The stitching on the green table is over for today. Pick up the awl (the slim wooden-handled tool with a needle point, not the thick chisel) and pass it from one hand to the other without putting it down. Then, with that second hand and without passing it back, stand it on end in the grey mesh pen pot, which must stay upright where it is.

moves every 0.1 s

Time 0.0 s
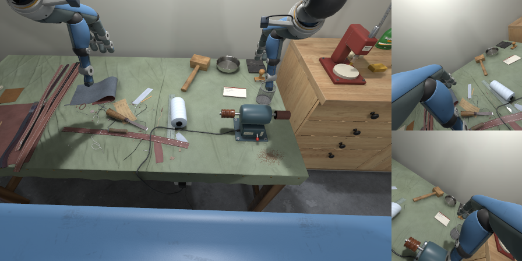C552 R567610408500600500504500600153t526483696i537667699m507668700r478668694e570459304 L422593393500600500496500400153t526517696i537333698m507332700r478331694e413445287

R501499499 L501498499
Li499500500m500503500
Li496500500m500531498r500517502
Li493500499m501569477r500566490
R501498498 L501498498i492500499m503585440r502593454
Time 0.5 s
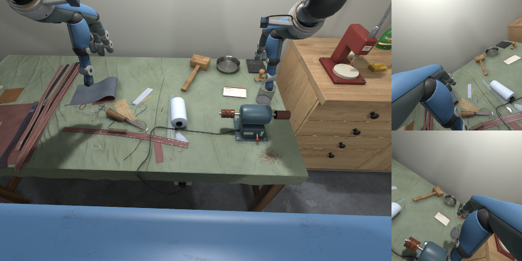C552 R567610408500600500504500600153t526483696i537667699m507668700r478668694e570459304 L422593394500600500496500400140t526517696i533334698m507368695r478358695e413445287

Li494500499m503562433r504579417
Lm503526452r504536427
hold
Lm500502490r500500488
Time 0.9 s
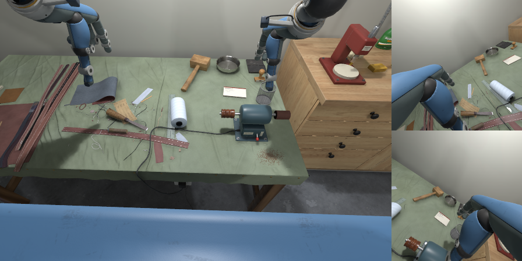C552 R567610408500600500504500600153t526483696i537667699m507668700r478668694e570459304 L422593393500600500496500400110t527518696i527334697m511429627r482435610e413445287

Lm500500493r500500497
R498499499500500501500t500507502i500493501m500493500r500493500 L500502499t500493502i499516503m500500495
R492499498500500503500t500511502i500489501m500488500r500488500 L498509498t500488502i499520503
R486498497500500506500t500511501i500487500m500488500r500488500 L495518498500501500500i500517501
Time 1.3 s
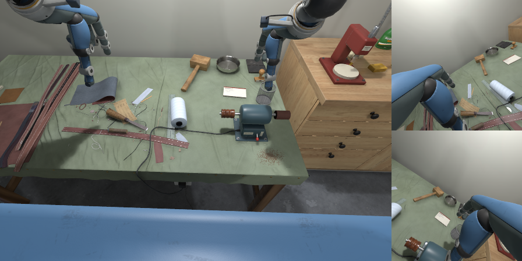C552 R566610408499600500504500600145t526489698i537659700m507661700r478662694e571459304 L422594394500600500496500400097t527511698i526347700m511430620r482435607e413445287

R481498496501500508500t500512500i500488500m500488500r500488500 L493525497t500488500i500511500
R477498495501500509500t500510499i500488500m500488500r500488500 L491531498500502500500t500490500i500510500
R472499494501500511500t500511500i500487500m500488500r500488500 L489535497t500490500i500512500
R470499494500500512500t500512500i500488500m500488500r500488500 L488539497501502500500t500490500i500511500
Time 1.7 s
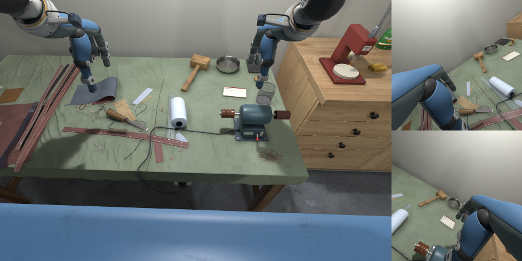C552 R558610407490599501504500600115t527503698i537643700m507646700r478646694e576459304 L419604393500600499494499400075t527497698i527363700m511430620r482435607e409450294

R467499494500500513500t500513500i500488500m500488500r500488500 L487541497t500490500i500511500
R466499494500500514500t500511500i500487500m500488500r500488500 L488543497501502500500t500490500i500512497
R465499493501500514500t500510500i500488500m500488500r500488500 L488543497t500490500i501512491
R464499493501500515500t500510500i500488500m500488500r500488500 L488543497500502500500t500491499i503512483
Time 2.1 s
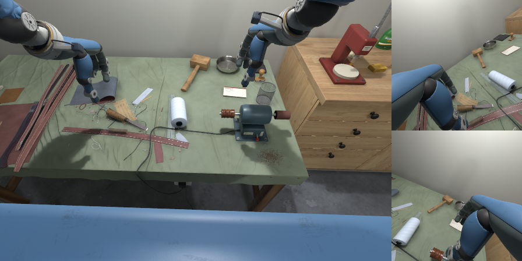C552 R546610405476597501504500600085t527517698i537627700m507630700r478631694e586461305 L414619393500600500492500400055t527485698i527379696m511430620r482435607e402459303

R464499493501499515500t500510500i500488500m500488500r500488500 L488543496t499490499i503510482
R464499493500499515500t500509500i500489500m500488500r500488500 L488543497501502500500t500490496i501503491
R465500493500499515500t500509500i500495500m500495500r500495500 L488543497501502501500t501490491i501502495
R465500493500500515500t500510500i500497500m500495500r500495500 L488543497501502501500t502489484
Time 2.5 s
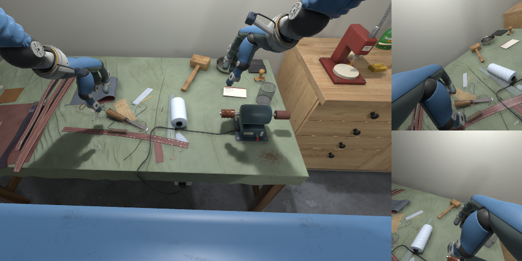C552 R532610403461592502503500600060t527529698i537614700m507616700r478617694e597466308 L410634392500600500490500401037t527472694i530388680m511430620r482435607e396469312

R465500493500500515500t500501500i500498500m500499500 L488543497t502490481
R465500494500500515500t500507499i500493499m500495499 L489543497500501500500t501496490
R465500494501500515500t500500499i500499500m500499500 L490543497501502500500t501498494
R466500494501500515500t500509499i500497500m500498500 L492543498t500501504i500502500m500500499r500500499
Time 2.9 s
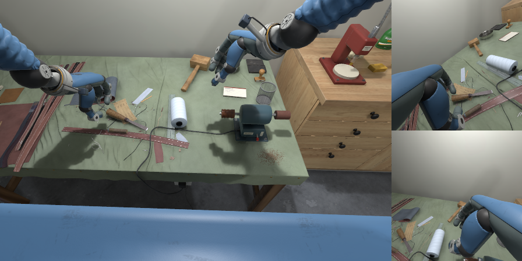C552 R519610401447585502504500600049t527536697i537609699m507613699r478614694e606475312 L406649391500600499488499401027t529463678i530389678m511430620r482435607e390481319

R467500494501500514500t500500501i500504501 L494542497t500501502i500500501m500501500r500500499
R470500494500500513500t500502500i500500499 L497539498t500499500i500501500m500501500r500501500
R475500495500500511500t500498501i500503500 L499534498t500498496i500499500m500500501r500500501
R478500495500500510500t500499500 L501529499
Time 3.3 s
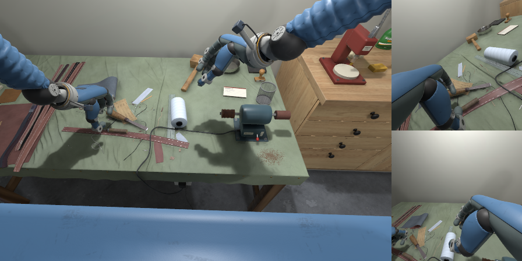C552 R508610400435576503504500600048t527538698i537611699m507613699r478614694e614485316 L404664391500600500487500401026t529462678i530390678m511431620r482436606e388494326

R482499496500500508500 L501523499t500499498
R486499496500500507500 L501516499
L500508498
R498499498
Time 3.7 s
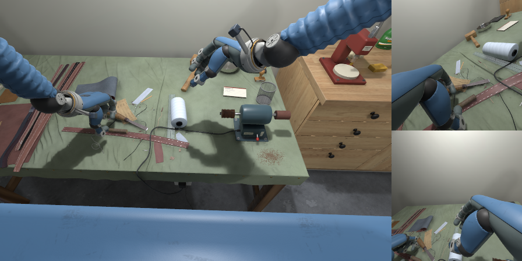C552 R502610399430571503504500600050t526537698i537613700m507613699r478614694e617492319 L404671391500600500487500401026t529461676i530389678m511430620r482435607e388500329

hold
L501498499
hold
hold
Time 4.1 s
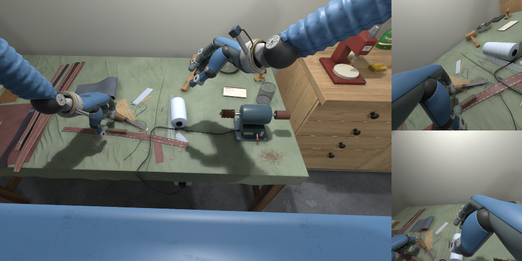C552 R502610399429571503504500600050t526537698i537613700m507613699r478614694e618493319 L404671391500600500487500401026t529461676i530389678m511430620r482435607e388500329

hold
R502497498 L502497498
hold
hold
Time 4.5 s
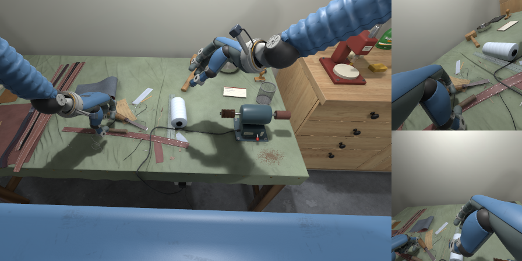C552 R502610399429571503504500600050t526537698i537613700m507613699r478614694e618493319 L405671391500600500487500401026t529461676i530389678m511430620r482435607e388500329

hold
hold
L500508500500499500500t500498500i500503500
L499519502500498500500t500496500i500505500
L499529503500497500500
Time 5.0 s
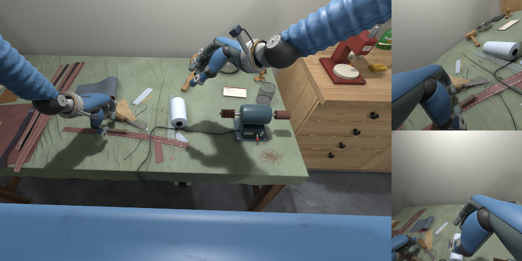C552 R502610399429571503504500600050t526537698i537613700m507613699r478614694e618493319 L404673391500600500488500401023t529460676i531391678m511430620r482435607e388502330

L499531503i500501500
L501528501t500496499i500501499m500500498r500500498
R501498498 L501524500t500499500i500501500m500500499r500500499
L501518499t500499500i500501500
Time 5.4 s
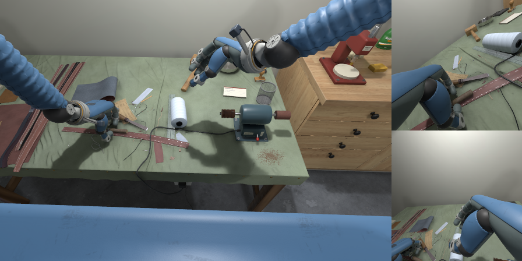C552 R502610399429571503504500600050t526537698i537613700m507613699r478614694e618493319 L404684392500600500490500401018t529456675i531394678m511430619r482435606e389512334

L500513499m500500501r500500501
hold
hold
L501502498
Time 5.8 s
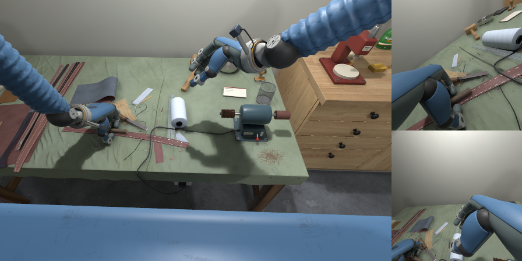C552 R502609399429571503504500600050t526537698i537613700m507613699r478614694e618493319 L404687393500600501490501401017t529456676i531395677m511430620r482435607e389515335

Li500498502
hold
L501501498t500496500i500502502
L501498498t500495500i500503501
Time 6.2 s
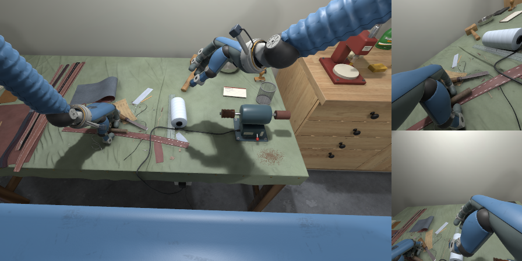C552 R502610399429571503504500600050t526537698i537613700m507613699r478614694e618493319 L404687393501600501490501401015t530455676i532396677m511430620r482435607e388515335

L501496498t500495500i500503501
L501496497i500504501
Lt500498500i500504501
Lt500498500i500505500
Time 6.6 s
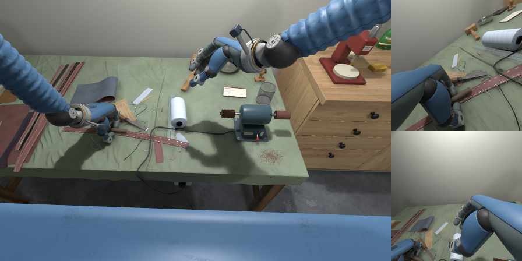C552 R502610399429571503504500600050t526537698i537613700m507613699r478614694e618493319 L404686392500600500490500401009t529451676i532400679m511430620r482435607e389514335

Lt500497500i501505500
Lt500497500i501505500
Lt500496500i501506500
Lt500499499i500503499
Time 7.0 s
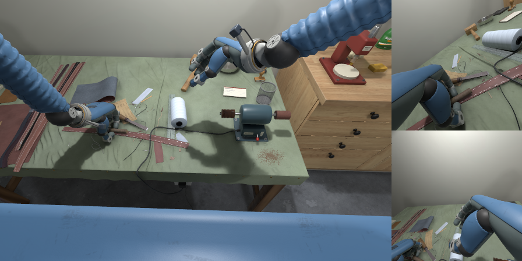C552 R502610399429571503504500600050t526537698i537613700m507613699r478614694e618493319 L404686392500600500490500401008t530451677i532403680m511430620r482435607e389514335

Lt501495497i501506497m500500497r500500497
Lt501491496i502509495m500501495r500500495
Lt501490497i502509496m500501495
Lm500500495r500500495
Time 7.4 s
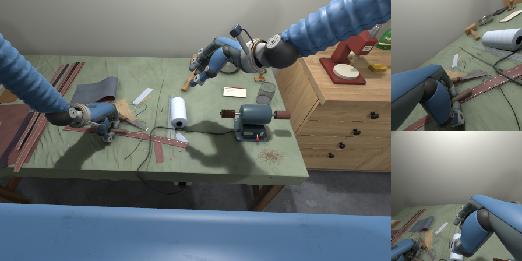C552 R502610399429571503504500600050t526537698i537613700m507613699r478614694e618493319 L404686392500600500490500401005t530449676i533405679m511431615r482435602e389514335

Lm500500495r500500495
Lm500500495
L501497499m500500495r500499496
L501491499i501508497m500500495r500499496
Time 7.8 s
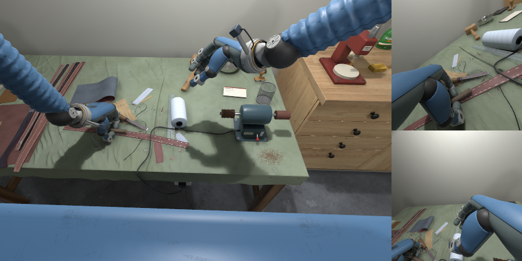C552 R502610399429571503504500600050t526537698i537613700m507613699r478614694e618493319 L404686392500600500490500401005t530448677i533405679m511431608r482435596e389514335

L501483499m500500495r500499496
L501470499t501492497m500500495r500499496
L501459499i501508497m500499496
L502446500t501493497i501507497m500498498r500498498
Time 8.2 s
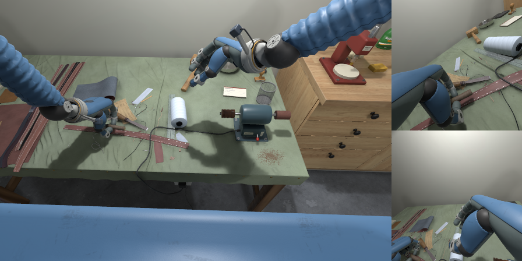C552 R502610399429571503504500600050t526537698i537613700m507613699r478614694e618493319 L404676392500600501490501401002t530447676i533407678m511430602r482433592e389507332

L506439500499499499500m500498498r500498498
L516437501499499496500
L527440502498499492500
L542450503498500487500
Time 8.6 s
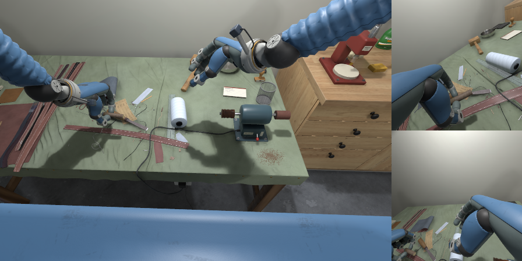C552 R502610399429570503504500600050t526537698i537613700m507613699r478614694e618493319 L410657393505600500491501400003t530447675i533407678m511428601r482432590e388490324

L551460505498500484500
L559471506498499481500
L562477506499499481500
L564480506499499480500
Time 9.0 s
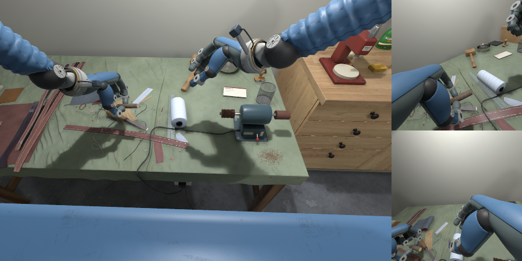C552 R502610399429571503504500600050t526537698i537613700m507613699r478614694e618493319 L430647395525597498492500400003t530446675i533407678m511428601r482432590e381488318

L565481506499499479500
L564481506499499479500
L564482506499498479500
L564482506500498479500
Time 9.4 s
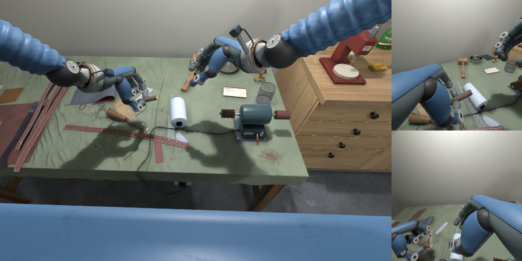C552 R502610399429571503504500600050t526537698i537613700m507613699r478614694e618493319 L452641397545589497494500400003t530446675i533407678m511428601r482432590e373495318

L564483506500498479500
L561484505500499479500
L556485505500498481500
L547487503500498483500
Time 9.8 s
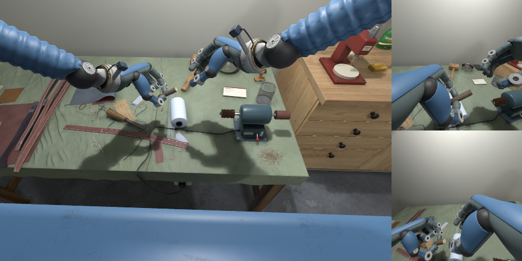C552 R502610399429571503504500600050t526537698i537613700m507613699r478614694e618492319 L473636399563578497495499400003t530446675i533407678m511428601r482432590e367508320

L538489503500498486500
L524492501
hold
hold
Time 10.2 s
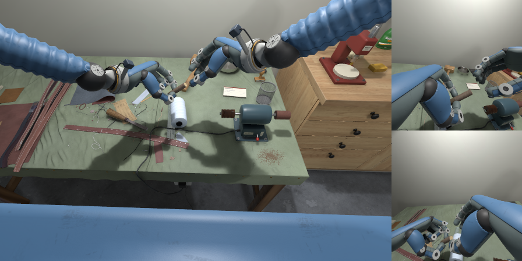C552 R502610399429571503504500600050t526537698i537613700m507613699r478614694e618492319 L481633400570571497497500400003t530446675i533407678m511428601r482432590e365516322

hold
hold
L501499499
hold
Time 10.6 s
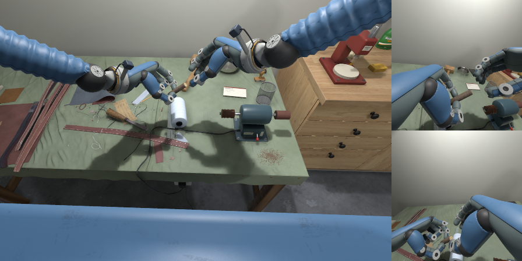C552 R502610399429571503504500600050t526537698i537613700m507613699r478614694e618493319 L481633400570571497497500400003t530446675i533407678m511428601r482432590e364517321

R498503498501500501500t500505500i500495500m500495500r500495500
R494509496502501502500
R488517494502502504500i500495500m500495500r500495500
R483522494502502504500t500504500i500496500m500496500r500495500
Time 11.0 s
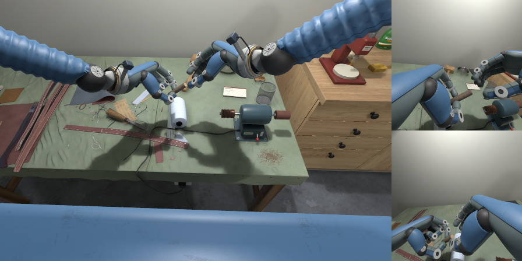C552 R499613398428569505505498600040t527541698i537608700m507607699r478609694e618496321 L481633400570571498497500400003t530446675i533407678m511428601r482432590e364517321

R480523496i500497500
R480520498501501502500i500499500m500499500r500498500
R483515500t500508498i500495499m500498499
R487510500t500501500i500499500m500499500
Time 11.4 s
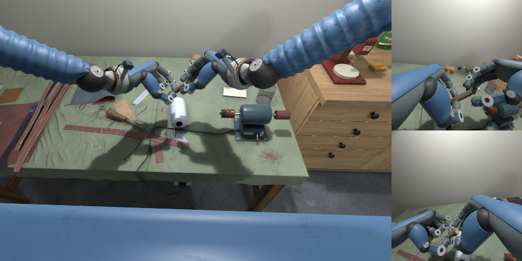C552 R493620398426567506506498600031t527547697i537603699m507604699r478606694e614505326 L481633400570571498497500400003t530446675i533407678m511428601r482432590e364517321

R491506499t500505499i500497499m500498500
Rt500498500i500501500m500501500
Rt500498501i500502501
R501499499i500502501m500501500
hold
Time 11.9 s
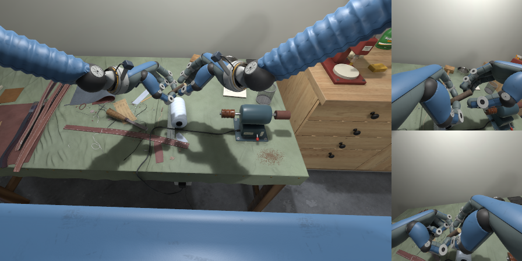C552 R491622398426567507507497600034t526545698i537605700m507605699r478606694e612506328 L481633400570571497497500400003t530446675i533407678m511428601r482432590e364517321

hold
R501499499t500506500i500494500m500496501r500495500
R500499499
Rt500506500i500494500m500495500r500495500
Rt500505500i500494500m500494500r500495500
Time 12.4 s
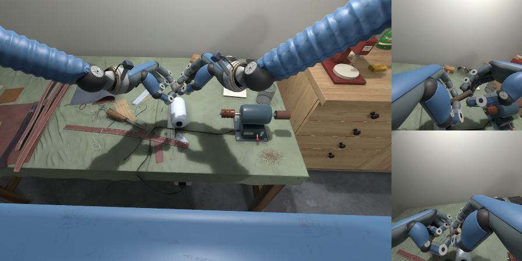C552 R491622398426567506506498600023t527551698i537599700m507601700r478601694e612507328 L481633400570571497497500400003t530446675i533407678m511428601r482432590e364517321

Rt500504500i500494500m500494500r500495500
Rt500505500i500494500m500495500r500495500
Rt500505500i500494500m500494500r500495500
Rt500505500i500499500m500494500r500495500
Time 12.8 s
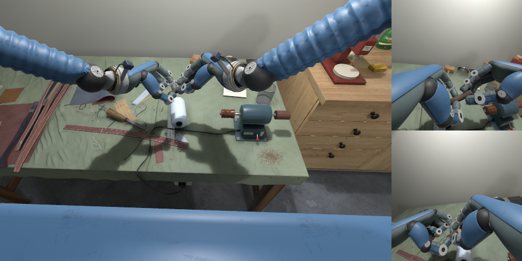C552 R491622398426567507507497600012t527556698i537593700m507594700r478595694e612507328 L481633400570571497497500400003t529447675i533407678m511428601r482432590e364517321

Rt500500499m500494499r500495500
Rt500503499i500496499m500499499r500492500
Rt500507498i500492498m500499499
Rt500510498i500491498m500499499
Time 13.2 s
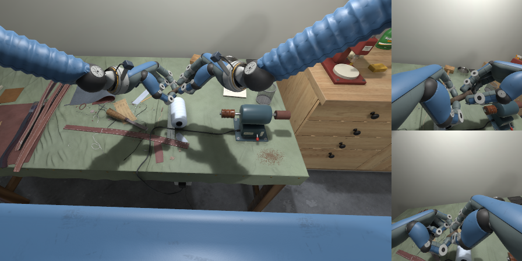C552 R491622398426567507507497600009t527556698i537592700m507591700r478586694e612507328 L481633400570571497497500400003t529447675i533407678m511428601r482432590e364517321

Ri500493498
Rm500498499
hold
Lt501495499i501506498
Rt501509497 Lt500498499i500502499
